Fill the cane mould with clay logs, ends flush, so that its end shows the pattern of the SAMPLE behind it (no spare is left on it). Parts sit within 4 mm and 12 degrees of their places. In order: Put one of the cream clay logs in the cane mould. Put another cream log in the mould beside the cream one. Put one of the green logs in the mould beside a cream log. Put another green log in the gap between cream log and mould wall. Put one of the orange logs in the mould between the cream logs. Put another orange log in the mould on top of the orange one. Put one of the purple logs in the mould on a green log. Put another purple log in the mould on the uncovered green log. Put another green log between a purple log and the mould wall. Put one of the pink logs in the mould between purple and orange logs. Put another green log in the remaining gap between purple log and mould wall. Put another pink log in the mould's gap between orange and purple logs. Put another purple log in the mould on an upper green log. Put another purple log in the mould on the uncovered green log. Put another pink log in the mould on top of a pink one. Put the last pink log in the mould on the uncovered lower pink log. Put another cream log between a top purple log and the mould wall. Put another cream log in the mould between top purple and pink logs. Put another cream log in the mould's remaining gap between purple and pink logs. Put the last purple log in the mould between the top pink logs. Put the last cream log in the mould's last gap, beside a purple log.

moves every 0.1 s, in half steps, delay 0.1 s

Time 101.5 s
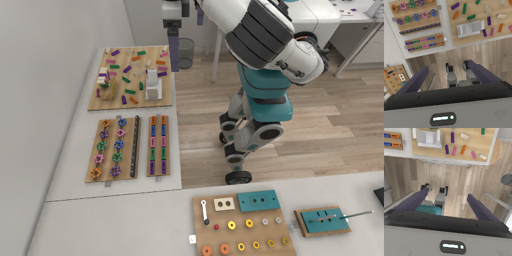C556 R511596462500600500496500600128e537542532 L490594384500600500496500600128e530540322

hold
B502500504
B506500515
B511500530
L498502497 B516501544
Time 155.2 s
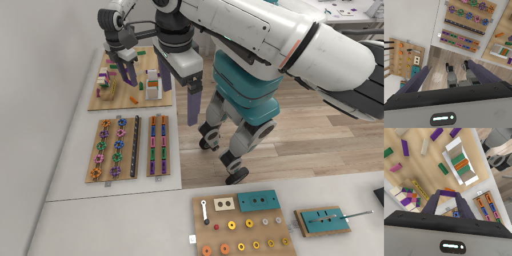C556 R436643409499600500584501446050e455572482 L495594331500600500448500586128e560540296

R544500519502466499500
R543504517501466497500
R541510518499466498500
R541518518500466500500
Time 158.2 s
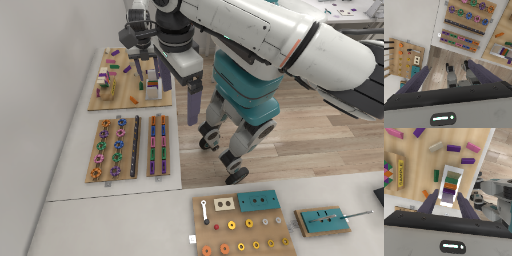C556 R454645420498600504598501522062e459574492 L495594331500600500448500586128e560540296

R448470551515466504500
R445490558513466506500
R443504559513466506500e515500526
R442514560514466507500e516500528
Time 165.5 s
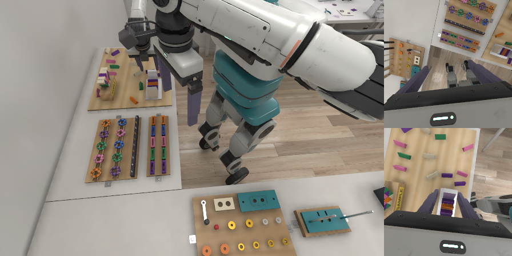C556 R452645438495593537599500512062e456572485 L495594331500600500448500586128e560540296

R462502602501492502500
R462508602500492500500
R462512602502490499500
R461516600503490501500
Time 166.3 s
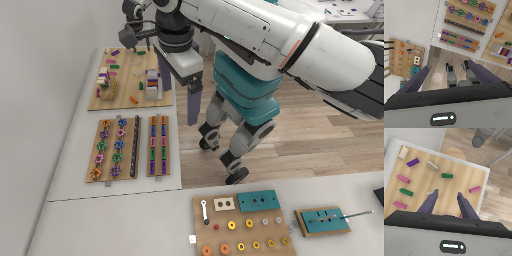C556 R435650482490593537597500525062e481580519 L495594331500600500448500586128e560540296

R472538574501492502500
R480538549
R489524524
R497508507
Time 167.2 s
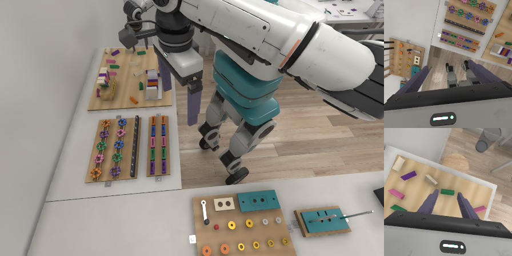C556 R429659497488592537595501530062e489583525 L495594331500600500448500586128e560540296

R500540500
R499524498
R499510498
R500504500
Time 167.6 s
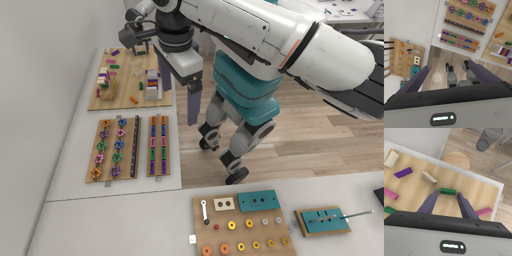C556 R429666497488592537596500530062e488583524 L495594331500600500448500586128e560540296

hold
hold
R500498500500500500484
hold
R500500500
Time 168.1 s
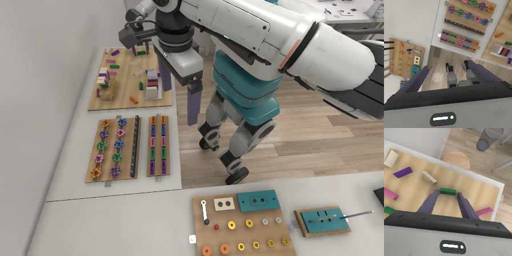C556 R429667497488592537596500530062e488583524 L495594331500600500448500586128e560540296

hold
hold
hold
R500496500
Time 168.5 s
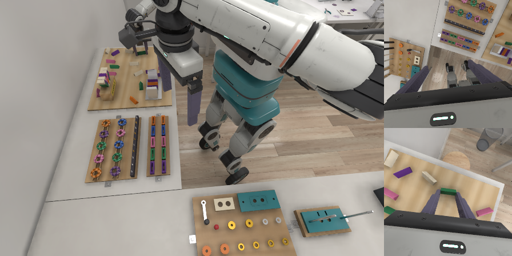C556 R429667497488592537596501530050e488583524 L495594331500600500448500586128e560540296

R500474500499500498500
R499446496
R507426481488502496500
R513416465478506493500
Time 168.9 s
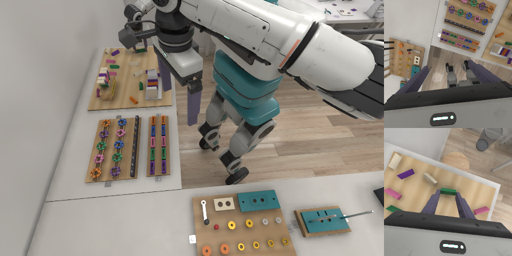C556 R429661497489593536595500530050e489583525 L495594331500600500448500586128e560540296

R519422442472506490500
R526436423467506490500
R529452409466506492500
R531464402466508492500
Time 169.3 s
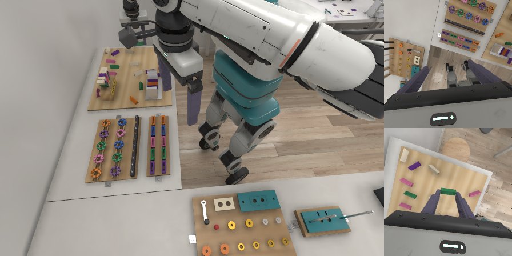C556 R433644484495599516597500526050e491583526 L495594331500600500448500586128e560540296

R532476397466508492500
R534484396466506492500
R534492396464506493500e495506496 Le500498500
R534496396464506493500
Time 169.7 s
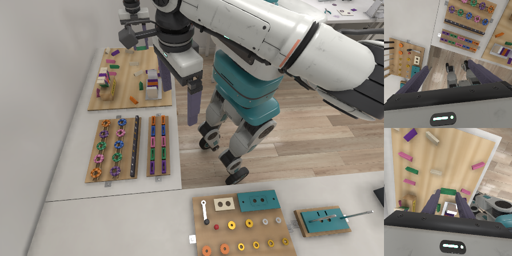C556 R441638462502600491598500520050e489582524 L495594331500600500448500586128e560540296

R533502394462506494500
R534510396464508493500
R534514396463508495500
R534518396463506495500
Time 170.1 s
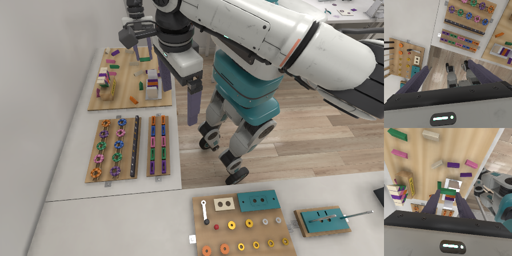C556 R448638439506594465599500515050e488582524 L495594331500600500448500586128e560540296

R532528400465506497500
R529536409469506497500
R520546439480504499500
R510552472490502499500
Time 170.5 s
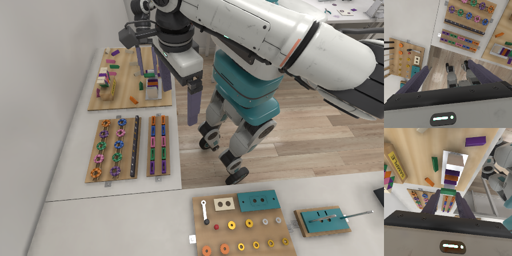C556 R456643418507582443599500511050e486582523 L495594331500600500448500586128e560540296

R502536492
hold
hold
hold
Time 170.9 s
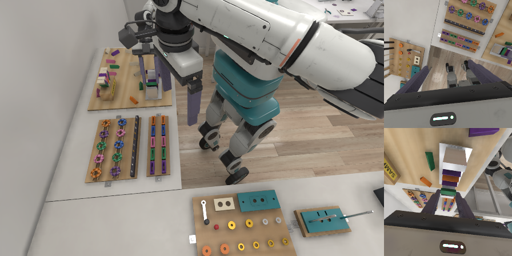C556 R457650414506579439600500510050e484582521 L495594331500600500448500586128e560540296

R501514502
R501526502
R500526500
R500516500
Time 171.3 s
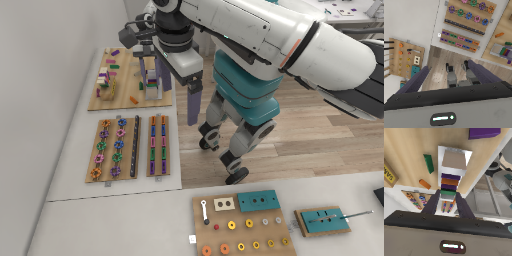C556 R457654414506579439599500510050e484582521 L495594331500600500448500586128e560540296

R500508500
hold
hold
R500500500500500500512
hold
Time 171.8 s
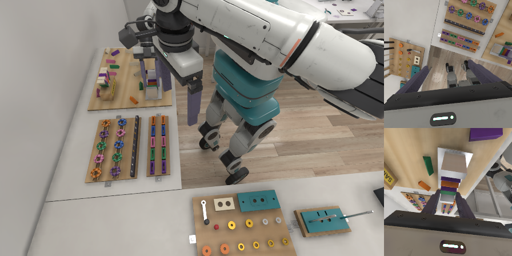C556 R457656414506579439600500510050e483582521 L495594331500600500448500586128e560540296

hold
hold
R500496500
R498474501
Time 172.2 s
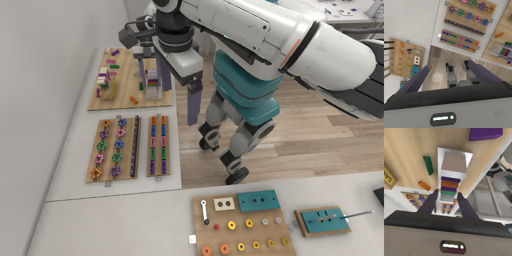C556 R457655414506579439600500510062e483582521 L495594331500600500448500586128e560540296

R492452506503500501500
R467450522506502501500
R437458539507504500500
R419478551510504501500
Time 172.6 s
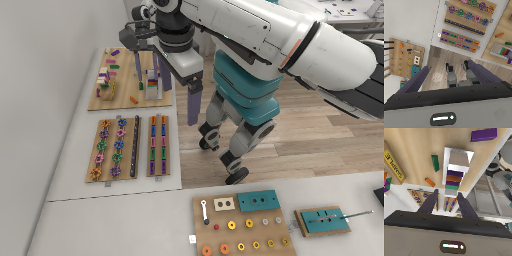C556 R452646417505581441600500509062e485582522 L496594331500600500448500586128e560540296

R413496553510504501500
R411508554512504499500
R412514556513504501500
R414518555511504502500e473486477 Le498500501
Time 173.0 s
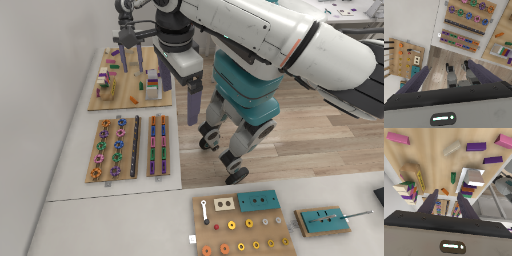C556 R433645429504585448600499506062e482581520 L495594331500600500448500586128e560540296

R414522555511504502500
R412524556511504502500
R417530555513504501500
R416530554513506501500
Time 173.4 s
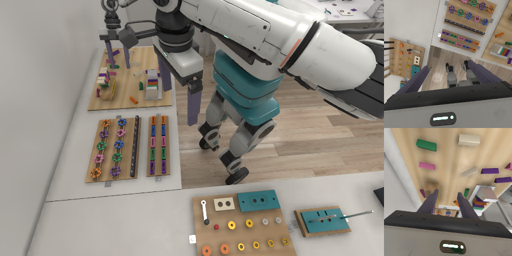C556 R414651441502589455600499503062e475578514 L495594331500600500448500586128e560540296

R419532551511506502500
R432532543508504502500
R449528531506502501500
R472518516
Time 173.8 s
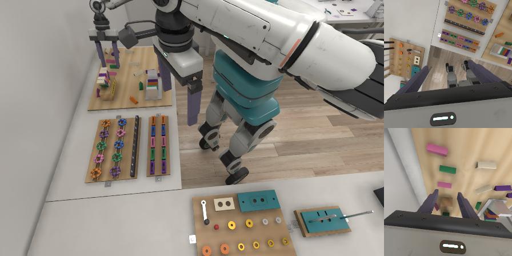C556 R399656450501592460600499501062e466577504 L495594331500600500448500586128e560540296

R492506506
hold
hold
R498524501
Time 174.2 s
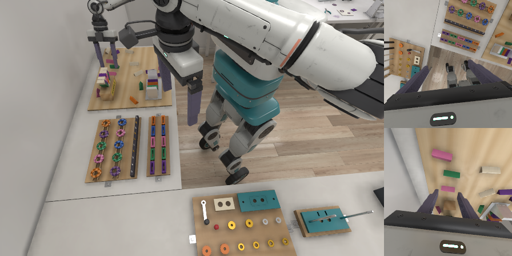C556 R395659453500592461600500500062e464578502 L495594331500600500448500586128e560540296

R499544503
R499540503
R500524500
R499512498
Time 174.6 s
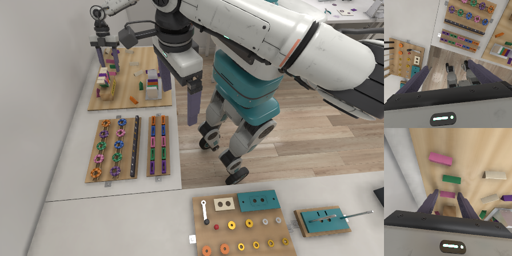C556 R395666453500592462600500500062e463580501 L495594331500600500448500586128e560540296

R500504500
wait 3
R500500500500500500484
hold
hold
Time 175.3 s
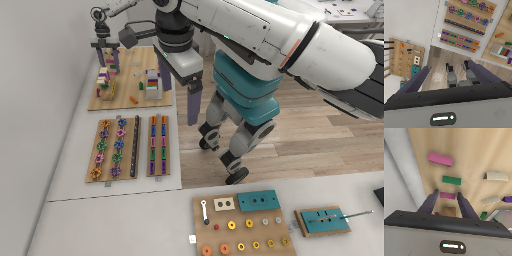C556 R395667453500592462600500500062e463581500 L495594331500600500448500586128e560540296

hold
hold
hold
R500494500
R500472500503500501500
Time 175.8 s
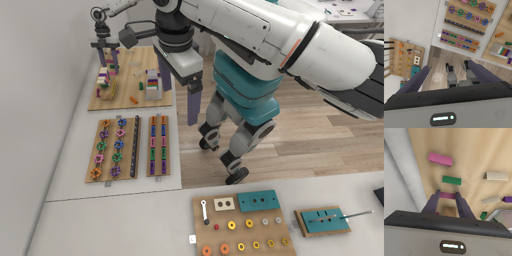C556 R395667453500592462600500500050e463581500 L495594331500600500448500586128e560540296

R503444498506500501500e504472507
R515422490516498499500
R529412483528496498500
R547418476535496498500
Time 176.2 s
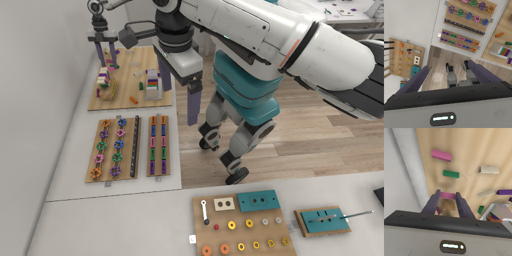C556 R396656452500594467600500501050e464576502 L495594331500600500448500586128e560540296

R563432468538496499500
R573448461539496501500
R581462459539498501500
R586476455536498500500
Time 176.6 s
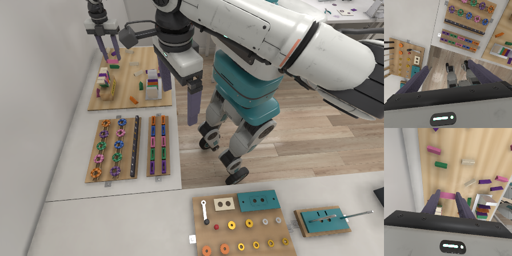C556 R409640445500600494600501504050e465567500 L495594331500600500448500586128e560540296

R587486454536496500500e479458442
R590494455536496500500
R592502454536498500500
R589514453536498500500
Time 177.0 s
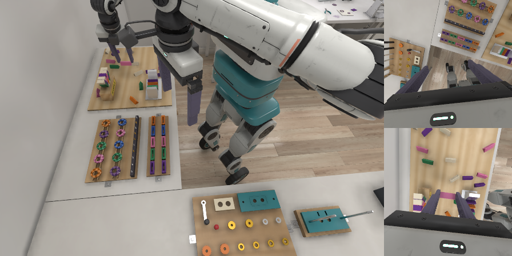C556 R429636436497597523600501507050e460558488 L495594331500600500448500586128e560540296

R587522454536498500500
R582532458536498500500
R574542460534498501500e488508369
R555550471526498502500
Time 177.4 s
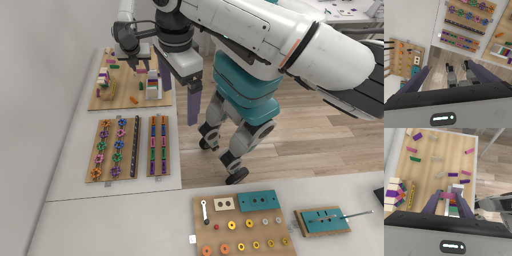C556 R448641426495587549600500509050e455555463 L495594331500600500448500586128e560540296

R534550482514498500500
R514532493504500499500
R503512498500500500500
hold
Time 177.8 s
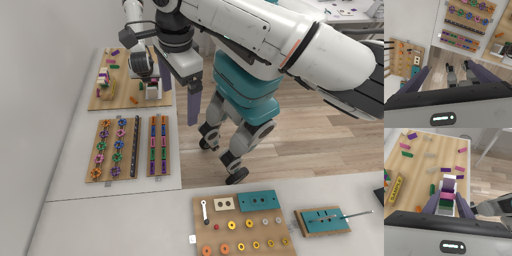C556 R456650422494579561600500510050e454560446 L495594331500600500448500586128e560540296

hold
R497512499
R497524499
R500524500
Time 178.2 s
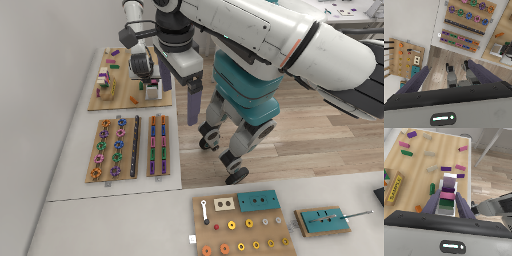C556 R456653422494579561600500510050e454561446 L495594331500600500448500586128e560540296

R500516500
hold
R502502499
hold
